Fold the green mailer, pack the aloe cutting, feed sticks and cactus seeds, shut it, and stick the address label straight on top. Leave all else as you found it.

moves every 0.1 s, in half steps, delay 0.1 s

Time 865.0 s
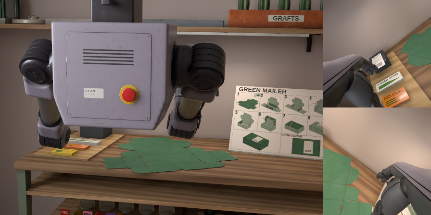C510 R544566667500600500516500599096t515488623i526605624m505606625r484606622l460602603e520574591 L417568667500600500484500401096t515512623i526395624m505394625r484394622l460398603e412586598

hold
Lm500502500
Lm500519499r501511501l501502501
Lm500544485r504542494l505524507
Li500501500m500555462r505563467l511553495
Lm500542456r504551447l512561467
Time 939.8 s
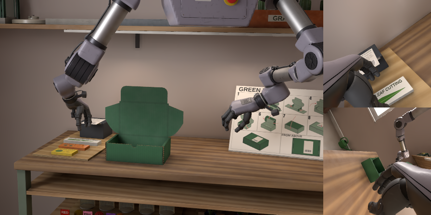C510 R572590648471589536404475484026t515526624i522567625m505567625r489540566l473538560e623516567 L419601695510599497474500403063t515492624i524415625m505414625r489460566l473462560e435530602

L485566509
L490574513
L496570514
L500544511
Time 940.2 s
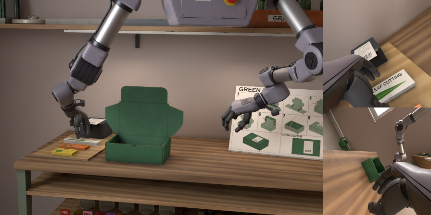C510 R572590648471589536404475484026t515526624i522567625m505567625r489540566l473538560e623516567 L417612696511599497474500403062t515491624i524415625m505415625r489460566l473462560e439532610

hold
L499502497
Lt500498500i500502500m500501501
Lt500494500i500505500m500505501
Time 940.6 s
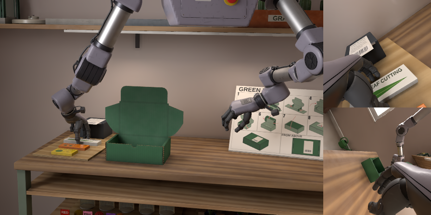C510 R572590648471589536404475484026t515526624i522567625m505567625r489540566l473538560e623516567 L417617698510599497474500403061t515491624i524415625m505416625r489460566l473462560e441533615

Lt500491500i499508500m500509501
Lt500489500i499510500m500511500
Lt500496500i500502500m500502500
Lt500490499i500504500m500504499r500500497l500500498
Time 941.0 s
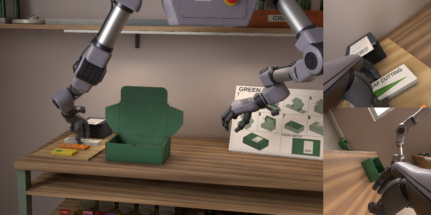C510 R572590648471589536404475484026t515526624i522567625m505567625r489540566l473538560e623516567 L417617698510599498474500403046t515483624i523423625m505422625r489460566l473462560e441533615

Lt501485497i499507499m500506498
Lt501484497i499509498m500508498r500500497l500500497
L500498496500500500500t501485497i499510498m500510498r500500497
L498472484r500500497l500500498
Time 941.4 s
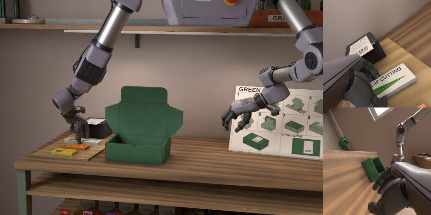C510 R572590648471589536404475484026t515526624i522567625m505567625r489540566l473538560e623516567 L417617698510599497474500403040t515479624i523425625m505424624r489460563l473462557e441533615

L497440472t502485497r500500497l500500498
L496428455r500500497l500500498
L501432448
L503458464t501484497r500499497l500499498
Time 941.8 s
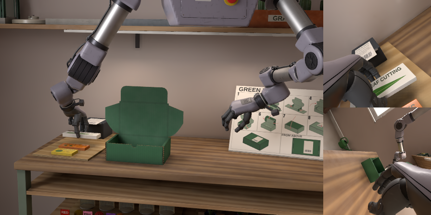C510 R572590648471589536404475484026t515526624i522567625m505567625r489540566l473538560e623516567 L416607692509600498474500403040t515480624i523425625m505425625r489460560l473462555e436530602

L504484486
hold
Lr500499499l500499498
L500500496
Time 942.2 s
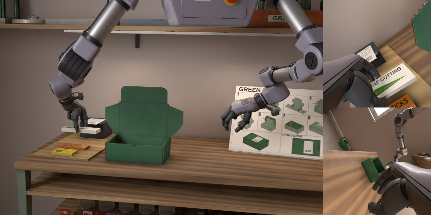C510 R572590648471589536404475484026t515526624i522567625m505567625r489540566l473538560e623516567 L417602687510599497474500403040t515480624i523425625m505425625r488459557l473461553e432527595

L504494477
L510488452r500499499l500499499
L515486423
L520482411
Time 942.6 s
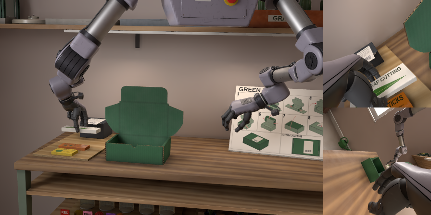C510 R572590648471589536404475484026t515526624i522567625m505567625r489540566l473538560e623516567 L419600680510599497474500403040t515480624i523425625m505425625r488458556l472460551e428521584

L537482413
L554486428
L576492457499498497500
L594496476499496497500
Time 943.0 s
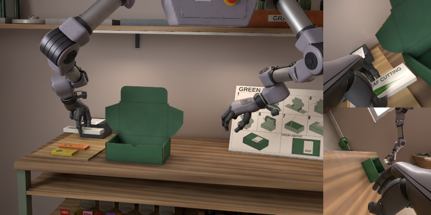C510 R571590648471589536404475484026t515526624i522567625m505567625r489540566l473538560e623516567 L428596663510600497474500403040t515480624i523425625m505425625r488457555l472460551e427512568

L601498484500496500500
L605498486
L602498487500498500500
L604498488500496500500
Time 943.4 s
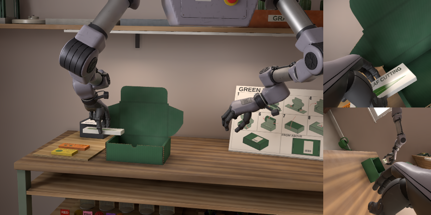C510 R572590648471589536404475484026t515526624i522567625m505567625r489540566l473538560e623516567 L451596659510600498477500403040t515480624i523425625m505425625r488457555l472460551e452524560

L603498485
L603502485499498497500
L584518489499498497500
L561542492500498500500
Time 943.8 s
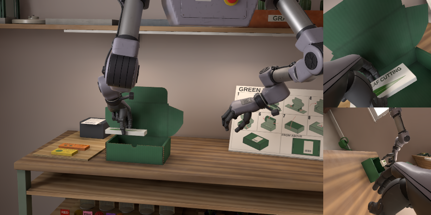C510 R572590648471589536404476484026t515526624i522567625m505567625r489540566l473538560e623516567 L473596656510599498479500402040t515480624i523425625m505425625r488457555l472460551e484529559

L532572497
L510590498
L498580499
L498558499t501488498i500506499m500506499
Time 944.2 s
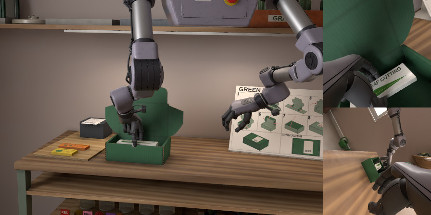C510 R572590648471589536404475484026t515526624i522567625m505567625r489540566l473538560e623516567 L479612655510599498480500402040t515480624i523425625m505425625r488457555l472460551e489532564

L500532500t500496500i500502500m500502500
L500516500t500501500i500499500m500499500
hold
Li500499500m500499500
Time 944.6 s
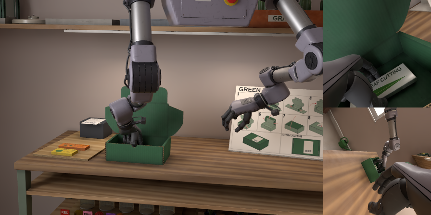C510 R572590648471589536404475484026t515526624i522567625m505567625r489540566l473538560e623516567 L479619655510599498480500402043t515482625i523424625m505424625r488457555l472460551e489533565

Lt500501500i500499500m500499500
Lt500503500i500497500m500497500
Lt500508500i501494500m500492500r500501503l500501502
L500494500t500503500i500498500m500496500r500502505l500502504
L498472499t500504500i500497500m500495500r500501505l500501504
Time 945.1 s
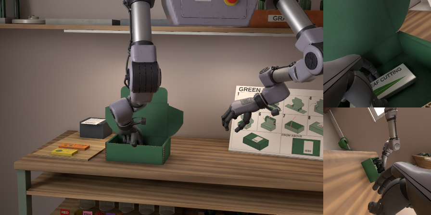C510 R572590648471589536404475484026t515526624i522567625m505567625r489540566l473538560e623516567 L479619655510599498480500402053t515487624i524420625m505419625r488458557l472461552e489533565

L496446498t500505500i501495500m500495500r500501505l500501505
L495420496t500507500i501492500m500493500r500501505l500501504
L490404498m500496500r500501504
L471420500r500500503l500500502
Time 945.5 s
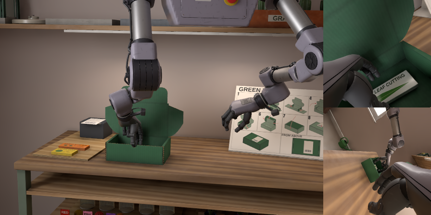C510 R572590648471589536404475484026t515526624i522567625m505567625r489540566l473538560e623516567 L478605655510599498480500402065t515492624i524413625m505412625r489460564l473462558e489529559

L448442503
L420468508l500500501
L401490510
L391498513
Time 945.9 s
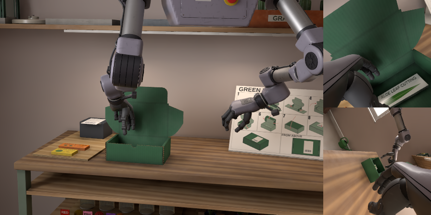C510 R572590648471589536404475484026t515526624i522567625m505567625r489540566l473538560e623516567 L465594656510599498480500402068t515494624i524412625m505412625r489460566l473462559e463525557

L391500513
L394500512
L397502515
L398508527
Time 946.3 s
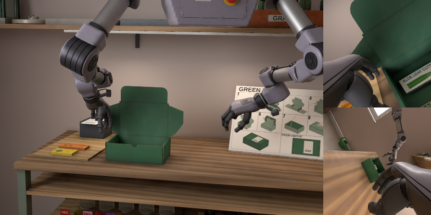C510 R572590648471589536404475484026t515526624i522567625m505567625r489540566l473538560e623516567 L441594658510599498480500402068t515494624i524412625m505412625r489460566l473462559e432513563

L410516541500502500500
L420524556500506500500
L427528566499508502500
L446524557501506503500
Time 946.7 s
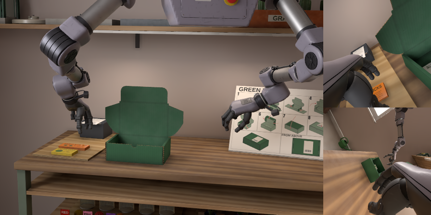C510 R572590648471589536404475484026t515526624i522567625m505567625r489540566l473538560e623516567 L423597667511599497478500402068t515494624i524412625m505412625r489460566l473462559e425513573

L465516539502504501500
L481510518
hold
hold
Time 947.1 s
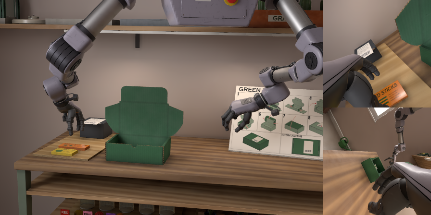C510 R572590648471589536404475484026t515526624i522567625m505567625r489540566l473538560e623516567 L414601676510599498474500403068t515494624i524412625m505412625r489460566l473462559e426519585

hold
L492530507t500499500i500501500
L485562515m500501500
L489574515
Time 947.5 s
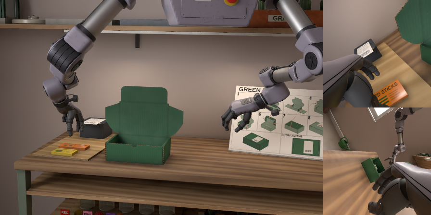C510 R571590648471589536404475484026t515526624i522567625m505567625r489540566l473538560e623516567 L413606677510599498475500403067t515494624i524412625m505412625r489460566l473462559e429524590

L494568508
L497540501
L500514500
hold
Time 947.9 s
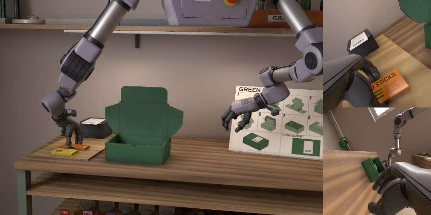C510 R572590648471589536404476484026t515526624i522567625m505567625r489540566l473538560e623516567 L412617678511599498475501403066t515494624i524412625m505413625r489460566l473462559e434528597

Lt500499500i500502500m500502501
Lt500495500i499506500m500505501
Lt500492500i499509500m500509500
Lt500489500i499510500m500511500
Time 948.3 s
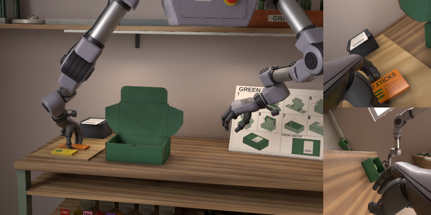C510 R572590648471589536404475484026t515526624i522567625m505567625r489540566l473538560e623516567 L412617679510599498474501403061t515491624i524416625m505415625r489460566l473462559e434528597

Lt500496500i500505500m500505500
Lt500497500i500504500m500505500
Li500502500m500501500
Lt501491499i500505500m500504499r500500498l500500498
Lt501484497i499507499m500507498r500500497
